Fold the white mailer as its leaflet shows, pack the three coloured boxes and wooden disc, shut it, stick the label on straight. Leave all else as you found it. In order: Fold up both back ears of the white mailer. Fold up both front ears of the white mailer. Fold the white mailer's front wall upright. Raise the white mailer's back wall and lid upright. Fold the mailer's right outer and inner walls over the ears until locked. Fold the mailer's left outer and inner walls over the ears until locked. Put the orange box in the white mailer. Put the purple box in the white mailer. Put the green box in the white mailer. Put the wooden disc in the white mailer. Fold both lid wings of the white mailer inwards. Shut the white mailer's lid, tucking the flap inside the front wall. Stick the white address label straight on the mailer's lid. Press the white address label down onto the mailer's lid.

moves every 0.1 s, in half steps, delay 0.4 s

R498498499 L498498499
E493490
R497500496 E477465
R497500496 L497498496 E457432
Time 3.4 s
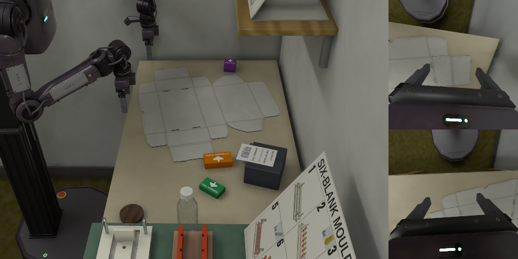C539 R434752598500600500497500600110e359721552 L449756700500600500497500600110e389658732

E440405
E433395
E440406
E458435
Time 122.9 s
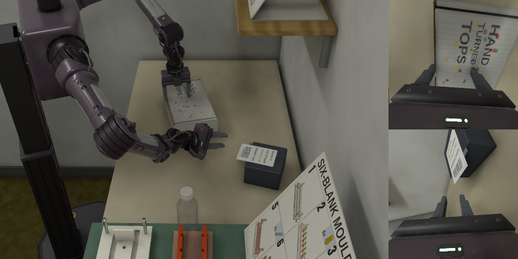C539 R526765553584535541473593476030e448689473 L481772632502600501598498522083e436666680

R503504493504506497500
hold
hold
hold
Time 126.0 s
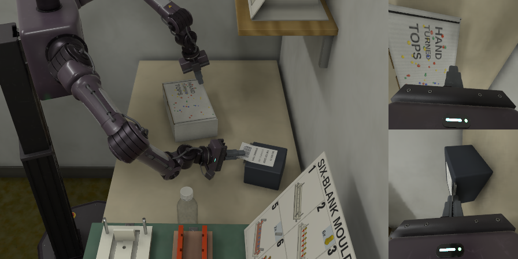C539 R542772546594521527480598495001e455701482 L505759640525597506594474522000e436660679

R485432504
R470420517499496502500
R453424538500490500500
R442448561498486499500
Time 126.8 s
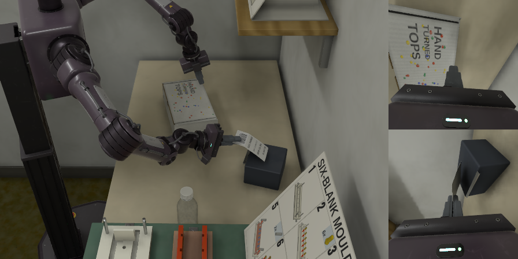C539 R533753553591524533477597492000e450690474 L505759640525597506594474522000e435660679

R427500585501480498500
R427498585500480500500
R426500587500480500500
R428500588500482500500e521538539
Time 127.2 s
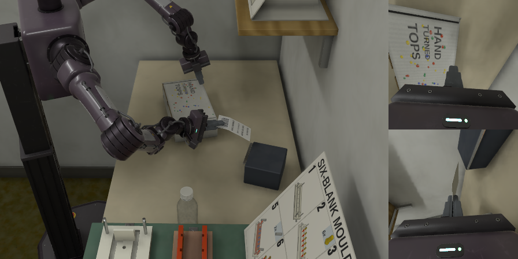C539 R520753570587525544478597489000e453695478 L506759640525597506594474522000e435660679

R428500588500482500500e523538544
R429500586500480500500e518538546
R427500585500480500500e515538547
R427500585500480500500e516538552
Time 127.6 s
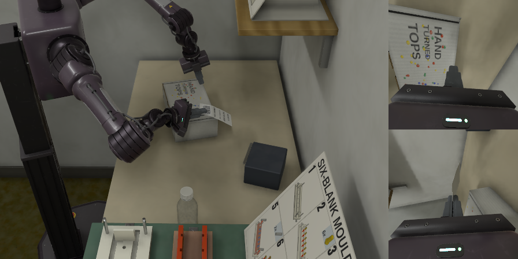C539 R503753591578525557480597485000e456703484 L506759640525597506594474522000e435660679

R430500578500482500500e511538552
R457498548e507522532
R483498516
hold
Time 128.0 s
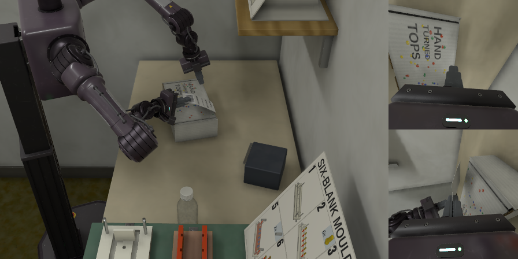C539 R489753607570524567482597483000e460711495 L506759640525597506594474522000e435660679

R499500497
hold
hold
R497518501 L501512483
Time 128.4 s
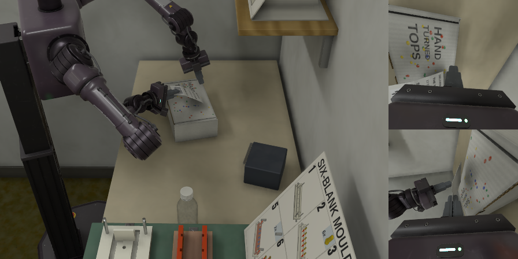C539 R482753616566525571483597482000e460715499 L506759641525597506594474522000e436660679

R497536501 L504524462
R498544499 L507528452e525516456
R498544499500498500500 L509526453e522516457
R496542500 L506526454500502500500
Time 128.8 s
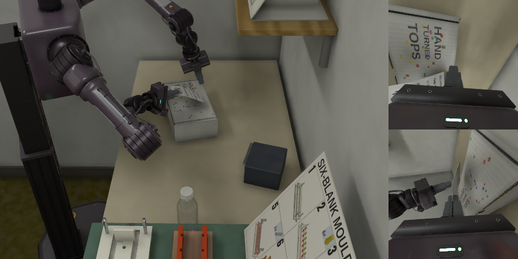C539 R482755616566525571483597482000e460715499 L506760639525597506594474522000e436661678

R496540500 L504526458
R496524500 L502524477
R496506503500500500513 L498522495
R496496503 L496520503
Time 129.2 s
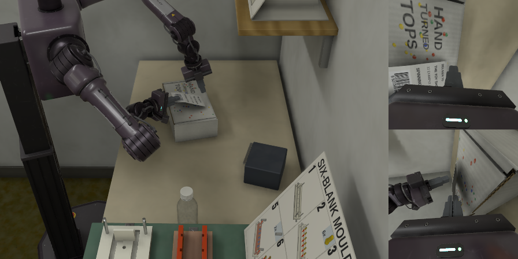C539 R483764616566524571484597482000e459718501 L508766629525597505594474521000e441665669

R497492501 L496518503
R495492497
R490492493 L498512504
R481488480
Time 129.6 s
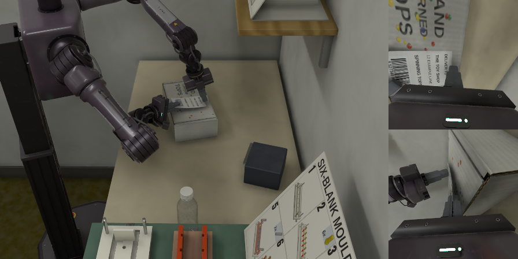C539 R482768616566524571484597482000e458720502 L509771625525597505594474521000e443668666

R467484467e493490477
R456476453e489484466
R454468443500500500527 L496510503
R478472425 L490498502
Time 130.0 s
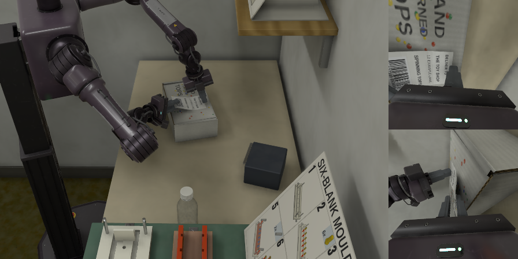C539 R481766614566524571484597482014e458719500 L509771625526597505594474521000e443669666

R507482410 L485486499
R519488403 L469490496
R517488408 L459498494
R509490444 L469512496
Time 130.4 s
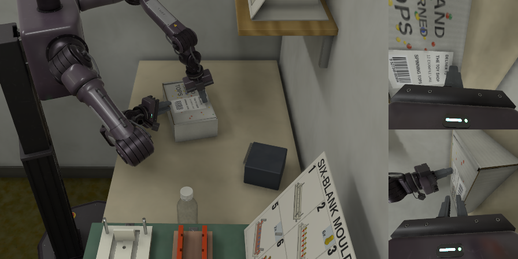C539 R472760603565525572483597482014e454713489 L509771625526597505594474521000e443669666

L487516500
R499500502 L492500503
L485486499e497482501
R499500502e506502505 L471488495e500486504
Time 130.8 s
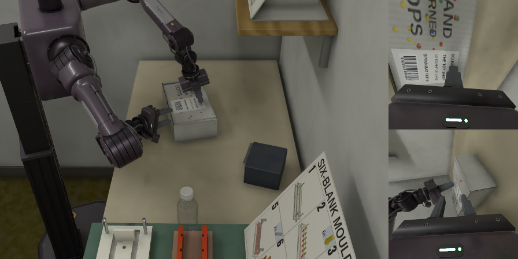C539 R476758582565525571483597482041e448698475 L502771624525597505594474521000e441668669

L460500492
L469514494
L487518500
L493498501
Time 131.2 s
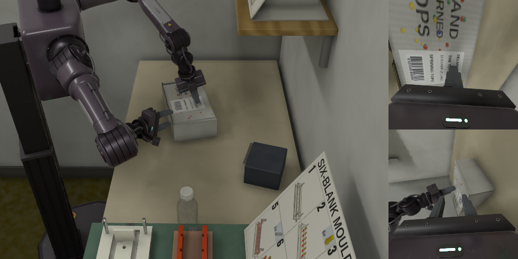C539 R477758582565525571483597482041e448698475 L501770624525597505594474521000e441666670

L485484499
L471488495
L461500493
L471514495
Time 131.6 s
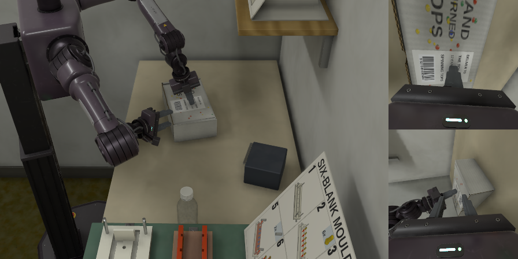C539 R476758582565525571483597482041e449697476 L496772623526596505594474521000e440667671

L487518499
L492498498
L486482498e498482499
L471486495e496484503
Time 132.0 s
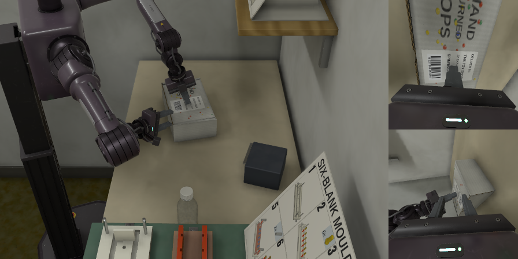C539 R476758582565525571483597482041e449698476 L489771621525597505594474521000e440667673

L461500493e498498504
L471514495e502514501
L488516501
L500480504
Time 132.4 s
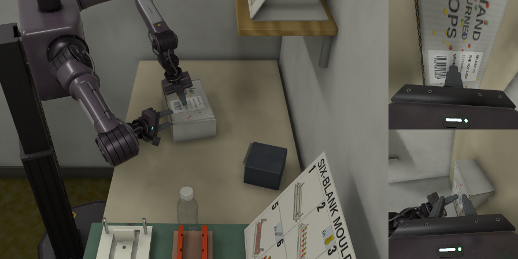C539 R477758582565525571483597482041e448698475 L486770621525597505594474521000e439665674

L506440511500500500540
L518430528
L531440548
L540454561e480470524
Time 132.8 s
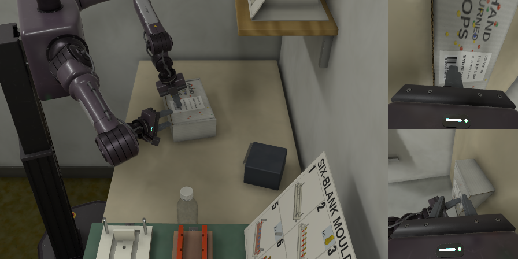C539 R476758582565525571483597482041e449697476 L483772620525597505594474521000e439666675

L544464565
L548468567
L544470563
L523480540
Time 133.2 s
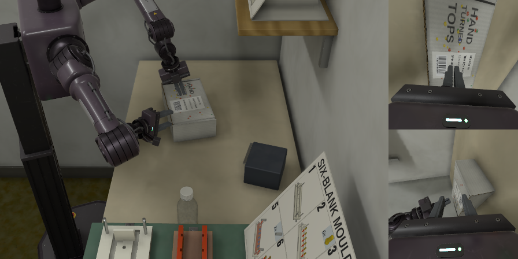C539 R476758582565525571483597482041e449697476 L489758627525597505594474521017e434658680

hold
L497498501
hold
hold
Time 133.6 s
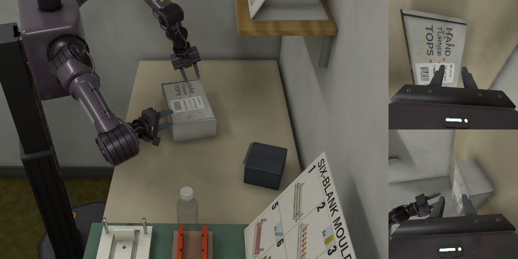C539 R477758582565525571483597482041e449697476 L499752641525597505594475521040e431655684

hold
hold
L495498502
hold
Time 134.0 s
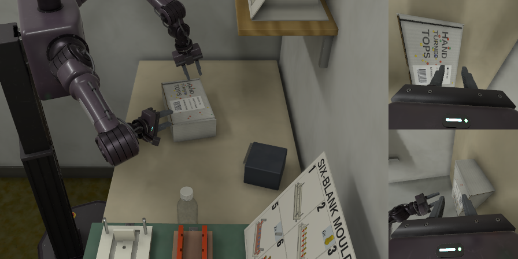C539 R477758582565525571483597482041e449697476 L499751641525597505594474521040e431655684

hold
hold
hold
hold
hold
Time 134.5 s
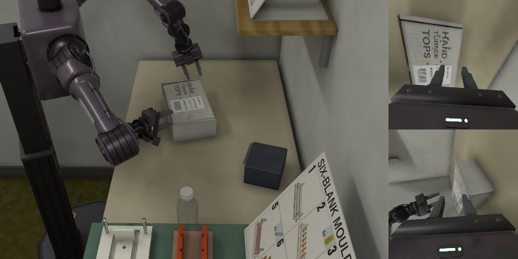C539 R476758582565525571483597482041e449697476 L498751641525597505594474521040e431655684

hold
hold
hold
hold
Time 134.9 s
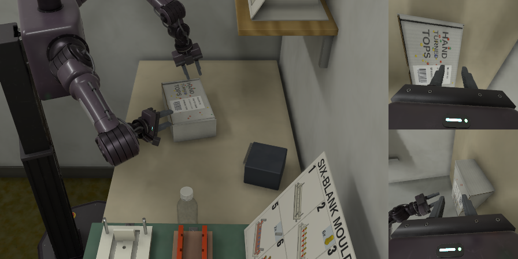C539 R477758582565525571483597482041e449697476 L498751641525597505594474521040e431655684

hold
hold
hold
hold
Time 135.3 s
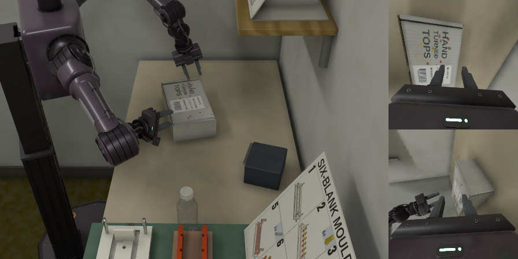C539 R477758582565525571483597482041e449697476 L498751641525597505594474521040e431655684

done
